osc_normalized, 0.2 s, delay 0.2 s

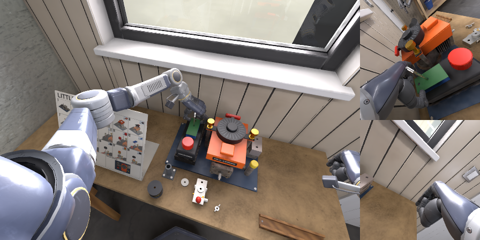R 483 -365 188, 41 -6 -91, 91 -10 41, 0, tips 21 44 80, 17 48 125, 6 44 74, -10 40 66, -22 38 60. L 588 113 102, 0 -1 -100, -3 100 -1, 26, tips 17 -20 107, 17 -75 108, 6 -45 63, -10 -43 56, -22 -42 51. Base. Camera 107 24 687, 61 21 -76, 32 -95 0

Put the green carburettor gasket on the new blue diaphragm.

[0.000, 0.000, 0.000, 0.000, 0.000, 0.000, 1.00, 0.000, 0.000, 0.000, 0.000, 0.000, 0.000, 0.000, 0.000, 0.000, 0.000, 0.000, 0.000, 0.000, 0.000, 0.000, 0.000, 0.000, -0.005, 0.000, 0.000, 0.000, 0.78, 0.000, 0.000, 0.000, 0.000, 0.000, 0.000, 0.000, 0.000, 0.000, 0.000, 0.000, 0.000, 0.000, 0.000, 0.000, 0.000, 0.000, 0.000]
